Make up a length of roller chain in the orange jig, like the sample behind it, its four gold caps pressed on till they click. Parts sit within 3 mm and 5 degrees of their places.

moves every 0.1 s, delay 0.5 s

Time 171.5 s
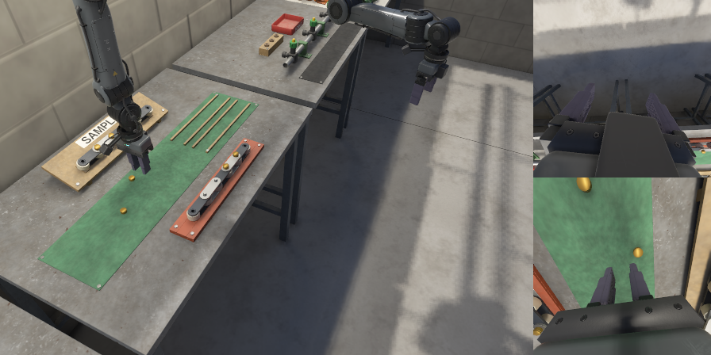C545 R400709463500600500409500542028e408565456 L628675521500600500435500424094e567629587

hold
hold
R501504499
R501507499
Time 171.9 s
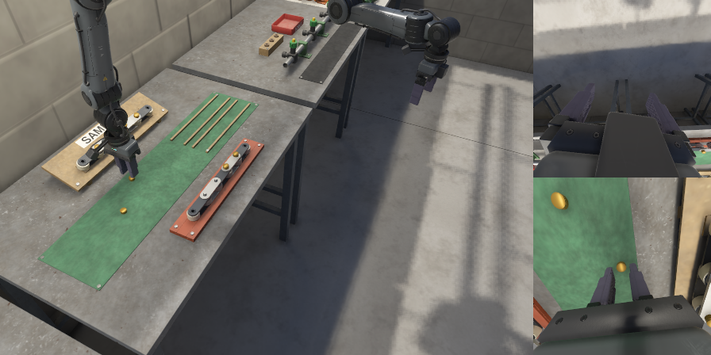C545 R394713463500600500409500542028e407569458 L628675521500600500435500424094e567629587

R501510500
R499511500
R500510501
R500507500
hold
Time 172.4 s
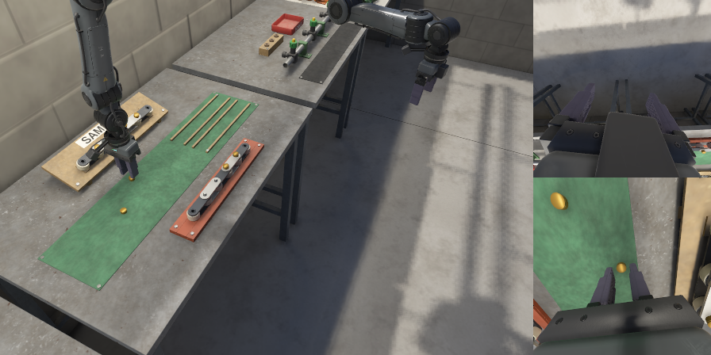C545 R394714463500600500409500542028e407570458 L628675521500600500435500424094e567629587

hold
R500500500500500501472
R500500500
hold
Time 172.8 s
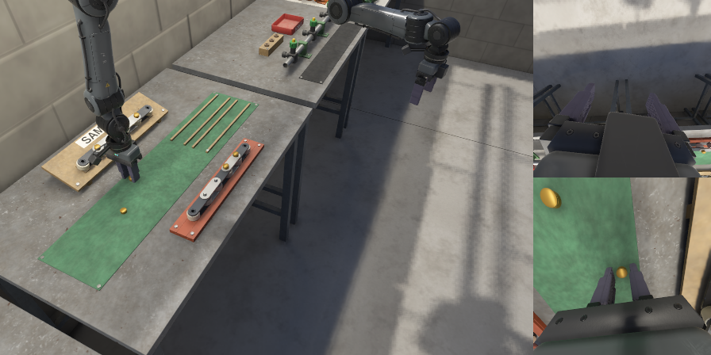C545 R394719463500600500409500542028e406574460 L628675521500600500435500424094e567629587

hold
hold
hold
hold
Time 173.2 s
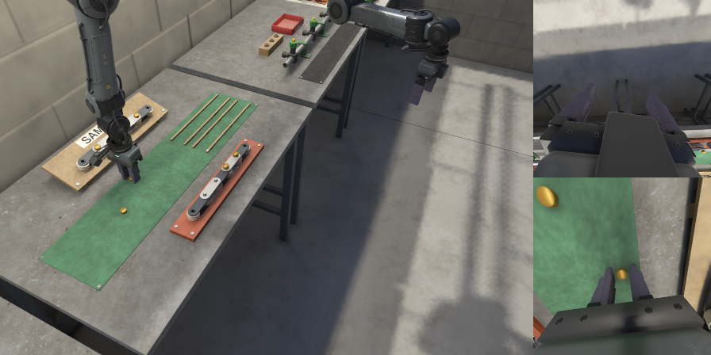C545 R394719463499600500409499542028e407574460 L628675521500600500435500424094e567629587

hold
R502493500
R508486499
R522483495
R537484493
R546487491
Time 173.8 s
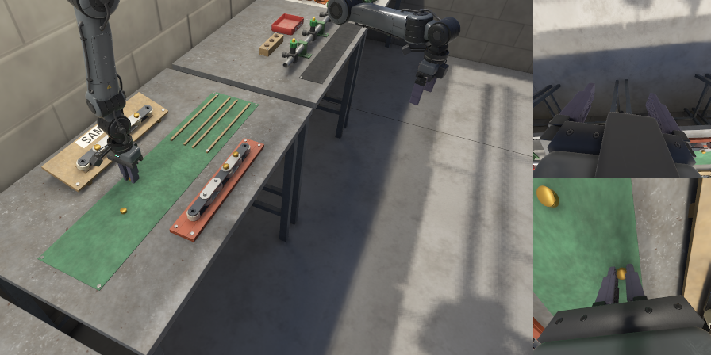C545 R394719463499600500409499542017e407574460 L628675521500600500435500424094e567629587

R548490491
R548491491
R549492491
R549492491
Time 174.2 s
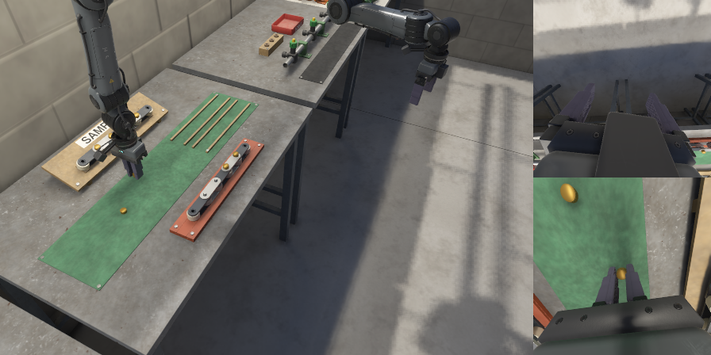C545 R406711461499600500409499542017e408567456 L628675521500600500435500424094e567629587

R549492491
R549491491
R549491491
R547492491
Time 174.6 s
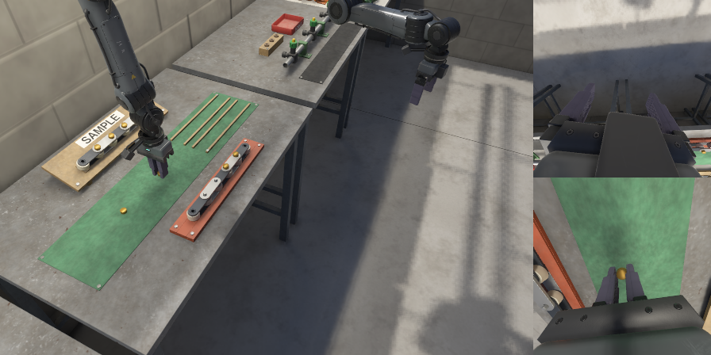C545 R425708457499600500409499542017e411564453 L628675521500600500435500424094e567629587

R544494492
R533498494
R520503496
R509506498
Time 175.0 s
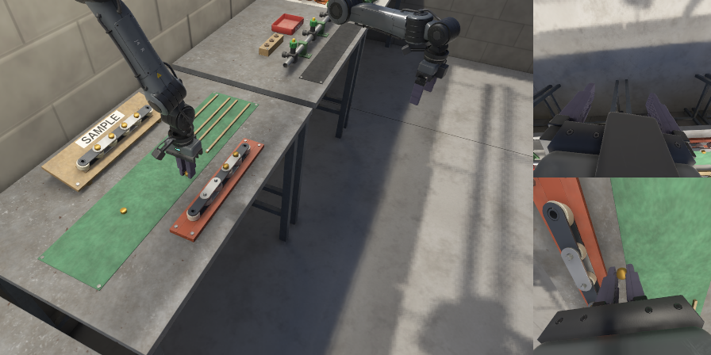C545 R450703454499600500409499542017e413567452 L628675521500600500435500424094e567629587

R502505500
hold
hold
R500501500
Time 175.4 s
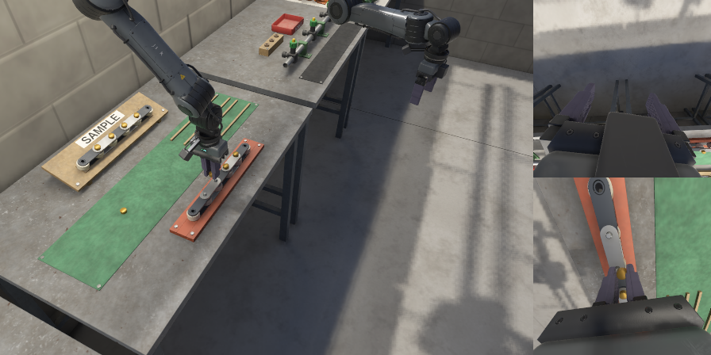C545 R463703452499600500409499542017e415574452 L628675521500600500435500424094e567629587

hold
hold
R500501500
R500503500
